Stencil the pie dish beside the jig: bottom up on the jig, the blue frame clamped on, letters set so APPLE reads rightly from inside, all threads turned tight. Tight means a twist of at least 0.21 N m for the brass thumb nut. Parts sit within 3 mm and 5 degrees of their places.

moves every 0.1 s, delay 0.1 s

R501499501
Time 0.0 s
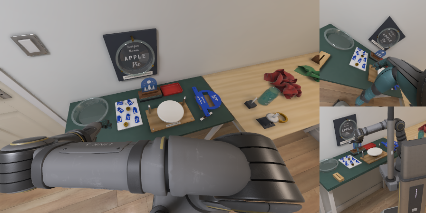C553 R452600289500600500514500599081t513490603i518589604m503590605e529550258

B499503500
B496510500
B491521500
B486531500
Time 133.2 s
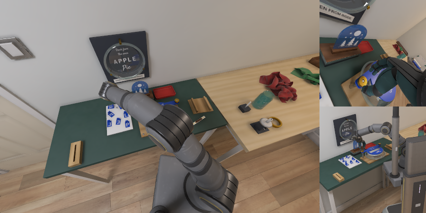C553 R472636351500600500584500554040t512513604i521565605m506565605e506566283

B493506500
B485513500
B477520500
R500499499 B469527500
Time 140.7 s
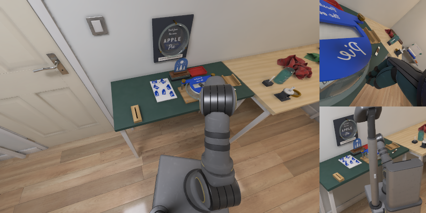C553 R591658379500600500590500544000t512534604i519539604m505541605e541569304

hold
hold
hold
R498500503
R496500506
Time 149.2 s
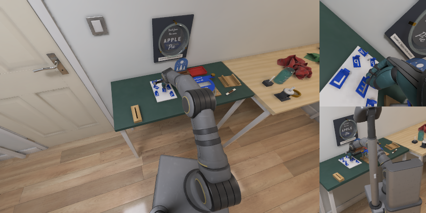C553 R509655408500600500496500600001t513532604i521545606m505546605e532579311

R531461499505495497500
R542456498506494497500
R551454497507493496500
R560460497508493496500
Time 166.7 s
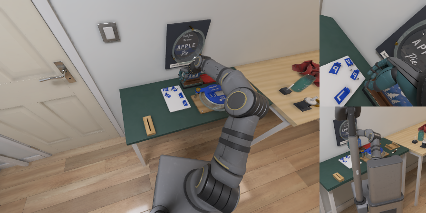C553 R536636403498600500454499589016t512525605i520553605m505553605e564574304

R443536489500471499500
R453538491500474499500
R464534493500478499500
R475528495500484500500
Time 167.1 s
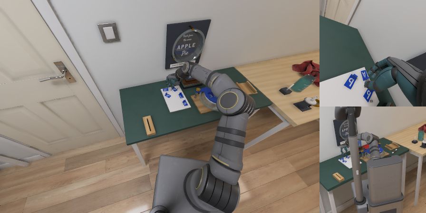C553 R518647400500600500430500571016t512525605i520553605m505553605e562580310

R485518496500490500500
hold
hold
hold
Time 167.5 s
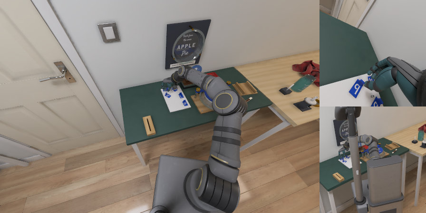C553 R513653398500600500422500563016t512525605i520553605m505553605e561585313

hold
R500509500
R500517500
R500525500
R500526499501499500500
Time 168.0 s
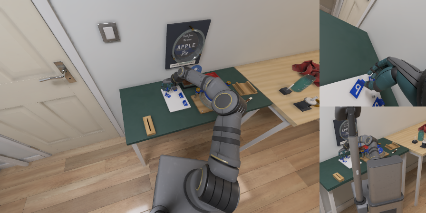C553 R513655399500600500422500562016t512525605i520553605m505553605e561586314

R500519499
R500511499
R500504500500500500500
Rt500504500i500497500m500498500
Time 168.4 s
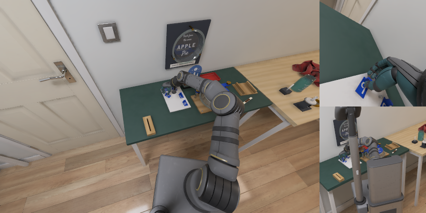C553 R513661398500600500421500562016t512525605i520553605m505553605e561589315

Rt500506500i500495500m500496500
R501499500t500506500i500494500m500496500
Rt500506500i500494500m500495500
Rt500506500i500494500m500495500
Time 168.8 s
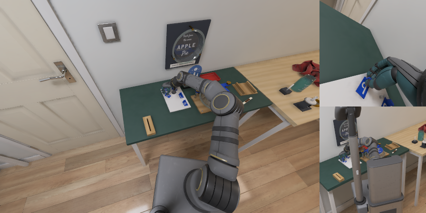C553 R512662398500600500421500562007t512530605i520549606m505550605e561590315

Rt500506499i499494499m500495500
Rt501504499i499498499m500499500
Rt501508497i499497498m500498498
R501499500t502512495i498495498m499497497
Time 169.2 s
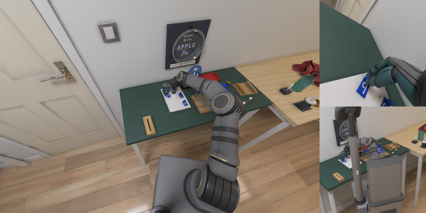C553 R513662398500600500421500562001t512532605i521545606m506547606e561590315

R500493500t501511496
R500487500i498493498m500495498
R500482500t500505498i499495498m500497499
R501481500
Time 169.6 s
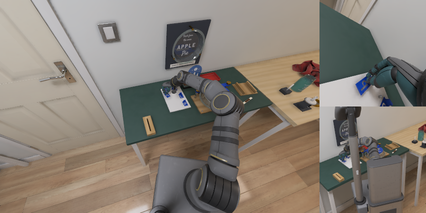C553 R513660398500600500421500562000t513535604i520545606m505547604e561589315

R501486499t500506498
Ri499497499
hold
hold
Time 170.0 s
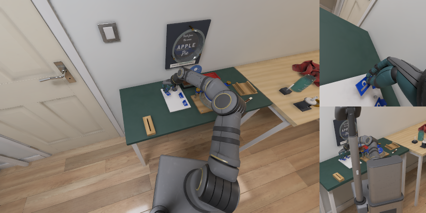C553 R513656398500600500421500562000t513534604i520544605m505547605e561587314

hold
R506491499501501500500
R513482499502502500500
R525468497503504500500
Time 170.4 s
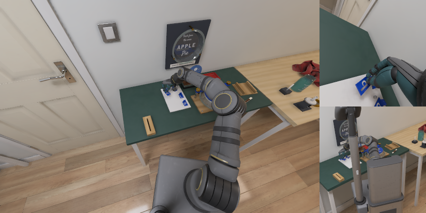C553 R513655398500600500422500562000t513535604i520545606m505547605e561586313

R535459495504505500500
R548454493505507500500
R557455492505507500500e528474468
R566462491505508500500e531479467
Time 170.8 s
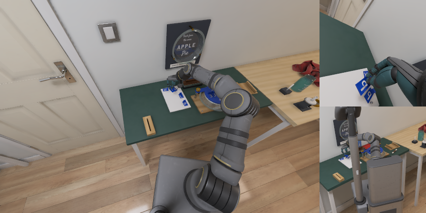C553 R522644397500600504425497566000t513535604i520545606m505547605e566579307

R571471490505508500500
R575481490505508499500
R577489489505507499500
R578495489505507499500
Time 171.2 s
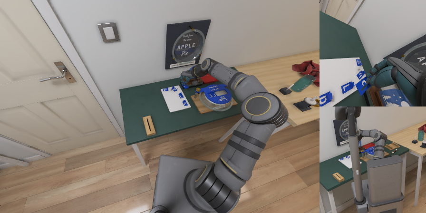C553 R543634395501599510431493572000t513535604i520545606m505547605e575573297

R579498489505506499500
R579501489505507499500
R578503490505507499500
R574506490505507499500
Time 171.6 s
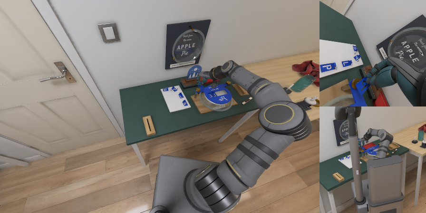C553 R567633391503599516436490576000t513535604i520545606m505547605e584574289

R568509491505506498500
R555512492504505498500
R540514494503504499500t499506498
R524511497502503499500
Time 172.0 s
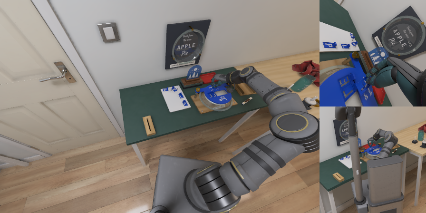C553 R589635388505598520441487580000t513535604i520545606m505547605e591578284

hold
hold
hold
hold
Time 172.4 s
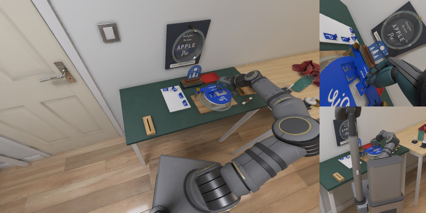C553 R595638388507597522443486581000t512534604i520545605m505547605e593580283

R500500500
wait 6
R499506501
R499512501499501500500
R499516500
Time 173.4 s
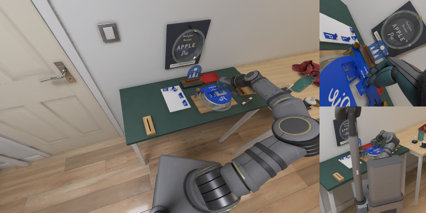C553 R595639388507597522443486581000t512534604i520545605m505547605e593580283

R499515499
R497510497
R496505495499500501500
R497503496495499503500
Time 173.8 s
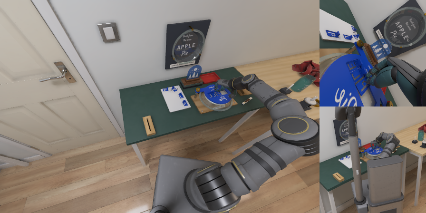C553 R594643387507597521444486582000t512534604i520545605m505547605e593581283

R499503499491499505500
R501504503487499507500
R502505504486499508500
R502504504489500506500i499496498m500495498
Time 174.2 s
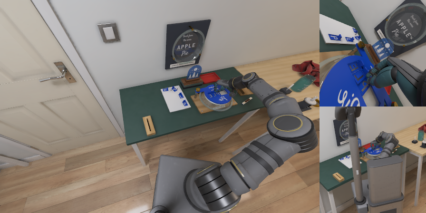C553 R594644387501599512444491582000t512535604i520544605m505547605e593582286

R501503503493500504500t500505499i499497499m500496499
R500501502t500502500i500499500m500499500
R500500501t500500499i500501500m500501500
Rt500499499i500502500m500502500
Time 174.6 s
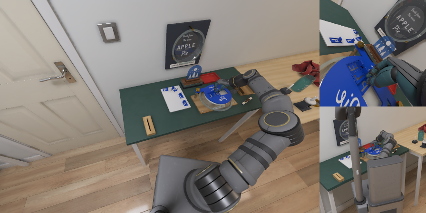C553 R594645387497600504444495583000t511534605i520544605m505547605e591586292

Rt500498500i500503500m500503500
Rt500498500i500504500m500503500
Rt500494500i501509500m500506500
Rt501493500i500510500
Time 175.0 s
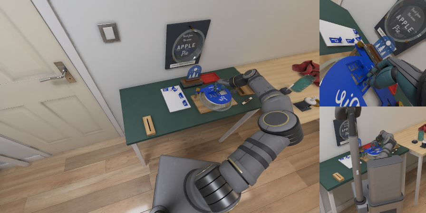C553 R594645388497600504444495583004t511532604i519546605m505551605e591586292

Ri500510500m500502500
Ri500507500
R500499500i500501501
Ri500497501
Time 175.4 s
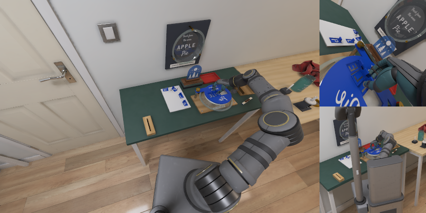C553 R594645387497600504444495583017t512526604i520557605m505554605e591586292

hold
R500498500
R500488500
R497478501i500499500
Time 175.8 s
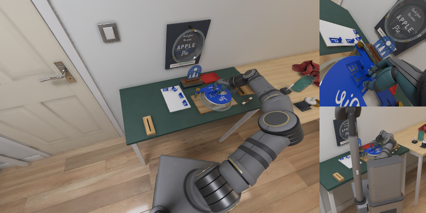C553 R594645387497600504444495583016t512525604i520554606m505554605e591586292

R482471507
R465470515500500499500
R445477522499500499500
R432486527
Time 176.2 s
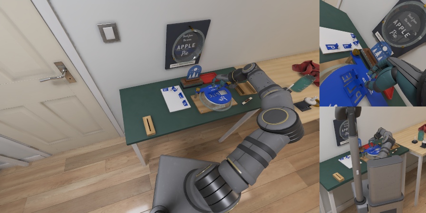C553 R588637390497600504444495583016t512525604i520553606m505554605e589583292

R425494530499500499500
R423498531e468500529
R422501532499500499500e466506530
R422505531
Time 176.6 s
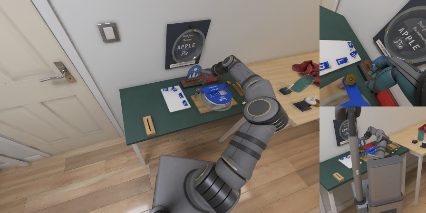C553 R566634399498600503444497583015t512525604i520553606m505554605e579580299

R423514531499500500500
R426524529499500500500
R433534527499500499500
R442541523
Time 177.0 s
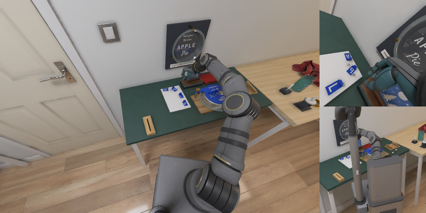C553 R542639409499600501444499583015t512525604i520553606m505554605e568584310

R455540518
R468534512500499499500
R481522507
R491511503500500500500
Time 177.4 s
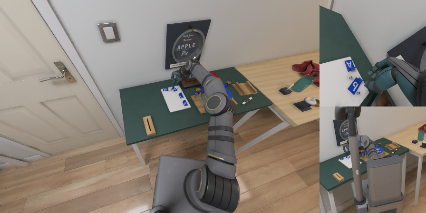C553 R528651415500600500443500582015t512525604i520553606m505554605e557594317

R497504501
hold
hold
hold
R501508500
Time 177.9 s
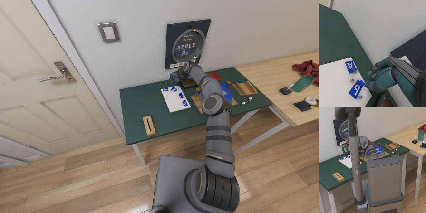C553 R527653415500600500443500582015t512525604i520553606m505554605e555596318

R501517500
R501524499
R501525499
R501518499
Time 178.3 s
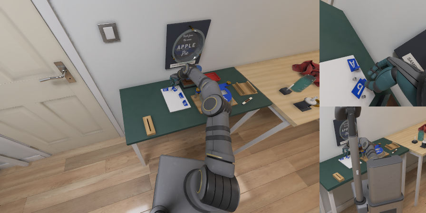C553 R527658415500600500443500582015t512525604i520553606m505554605e555598319

hold
R501504500
Rt500502500i500496500m500497500
Rt500504500i500494500m500495500
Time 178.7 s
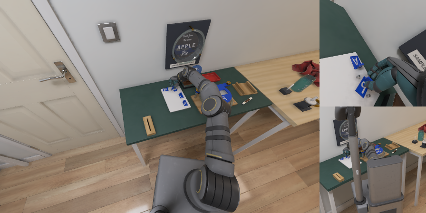C553 R527662415500600500443500582015t512525604i520553606m505554605e556599319

Ri500494499m500495500
Rt500504500i500493499m500495500
Rt500504500i500494500m500495500
Rt500504500m500495500
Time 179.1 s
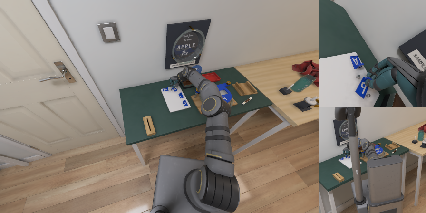C553 R527662415500600500443500582004t512530604i520545605m505547605e556600319

Rt501500500i500499500m500499500
Rt501505498i499497498m500499498
Rt501509497i499496498m500497498
Rt501511496m500496498
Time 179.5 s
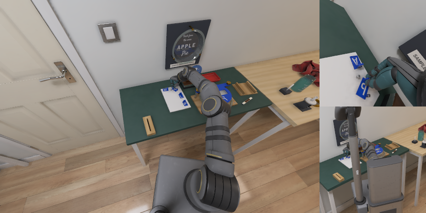C553 R527662415500600500443500582002t512529605i520542605m505546605e556599319

R501498500t501512497i499497499m500496499
R501493500
R501487500
R500482500
R500482499
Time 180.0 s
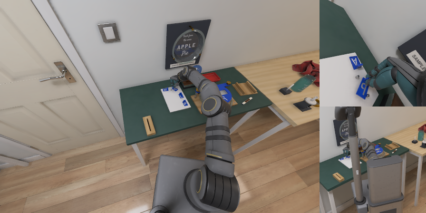C553 R527660415500600500443500582001t512530605i519542606m506545605e556599319

R500486499
hold
hold
hold
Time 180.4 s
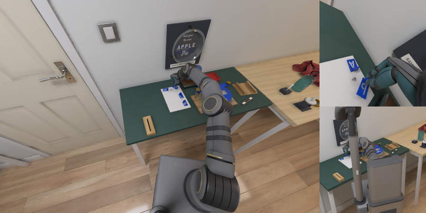C553 R527656415500600500443500582001t512531605i519542606m506545605e556597319

hold
hold
R507490498501502500500
R515480496502504500500
R528465491503508500500
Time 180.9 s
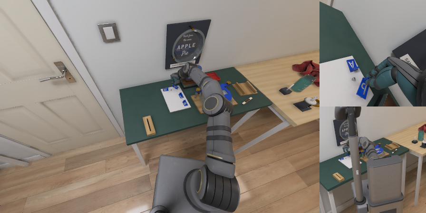C553 R528654415500600500444500583001t512531605i519543606m506545605e556596318

R539455487505510500500
R552452482506513500500
R562455479506514500500
R571464476506514499500
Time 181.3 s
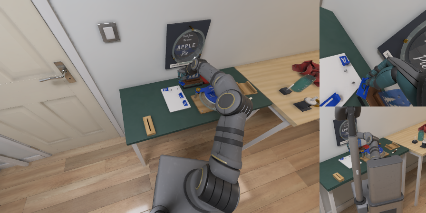C553 R540641411500600506453495588001t512531605i519543606m506545605e563584312

R576474475506514499500
R579485474506514499500
R581492473506513499500
R581498473505513498500
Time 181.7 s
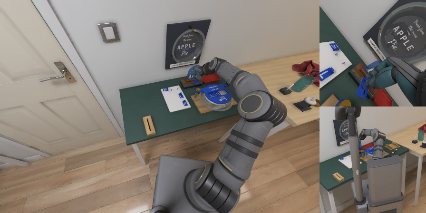C553 R563633404502599513467489594001t512531605i519543606m506545605e572573299

R581500473505513498500
R578504474505513498500e526499471
R573507476505512498500t503511496
R560511480504510498500
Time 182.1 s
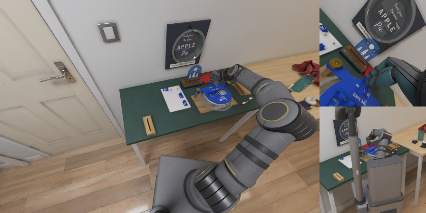C553 R588633396506598518480484597001t512531605i519543606m506545605e580570289

R544512485503508498500
R527510491
hold
hold
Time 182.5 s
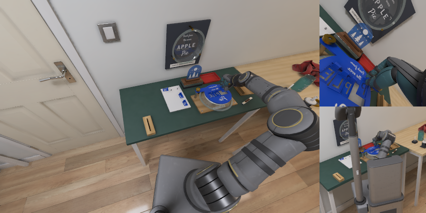C553 R601637391510597520488481597001t513531605i519543606m506545605e585571284

hold
hold
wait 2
R499506500
R498513500500501500500
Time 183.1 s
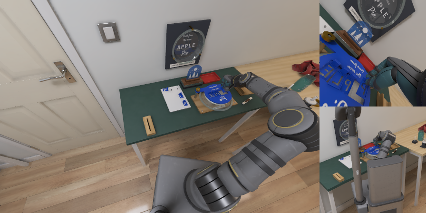C553 R602637391510597520488481597001t513531605i519543606m506545605e585571284

R498516500
R498515499
R497510496
R496506494
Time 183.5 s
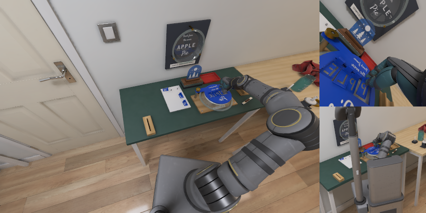C553 R602642391510597520489481598001t513531605i519543606m506545605e586572285

R497503496496500503500
R499503500491499505500
R502505503486499508500
R503506505485499508500t501510496i500496498m499495497
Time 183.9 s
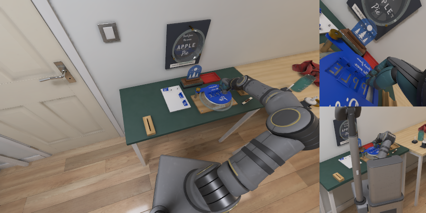C553 R601643390507599516489485598001t513531604i520543606m506546606e586572285

R503504504489500506500
R502503503t501508498i499497499m499496498
R501500501t501503500i499500500m500499500
R500500500499500501500t501500500i500502501m501501501
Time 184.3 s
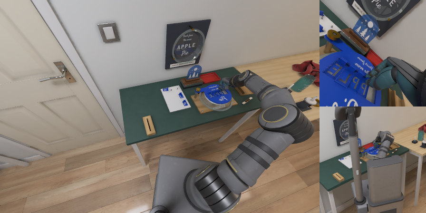C553 R601644390501600504490496599001t512530604i520542606m505546605e586577290

R500500500t500499500i500502501m501502501
Ri500503501m500502500
Rt500498499i500503500m500503499
Rt500495500i499507500m500506500
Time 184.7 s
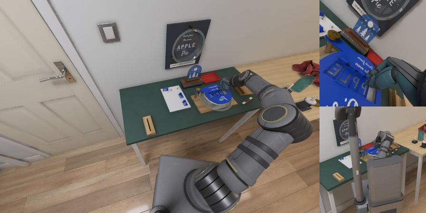C553 R601644390500600504490496599005t512529605i520545606m506548606e586577291

Rt500494500i499506499m500506500
Rt500497500i500509499
Ri501507499
Ri501504500
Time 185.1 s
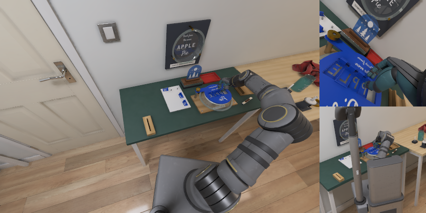C553 R601644390500600504490496599016t512524604i519551606m506554606e586577291

Ri501501500
hold
R500498500
R500489500
R500478500
R500464500
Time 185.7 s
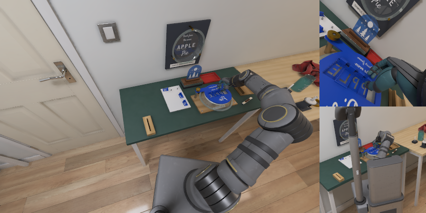C553 R601644390500600504490496599017t512525604i520554606m506554606e585577291

R500455500
R500454500
R500461500
R500474500
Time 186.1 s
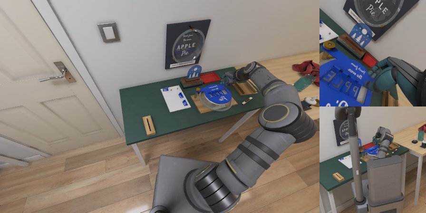C553 R601632390500600504490496599017t512525604i520554606m506554606e583573289

hold
R500494500
hold
hold
